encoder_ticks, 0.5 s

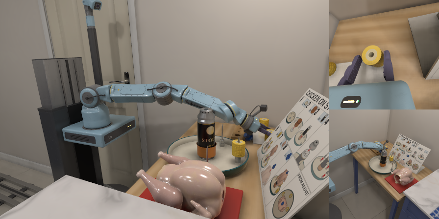R joints -14 85 -44 31 88 20 123, 948 77 53, 87 10 -48, 11 -99 0, 54. Torso joints 472. Base. Camera 899 -835 401, -42 87 -26, 91 42 -5
1885,3012,1542,2404,3047,2279,3449,54,472,0,0,2048

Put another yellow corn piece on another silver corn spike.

1888,3028,1532,2377,3032,2274,3486,51,472,0,0,2048
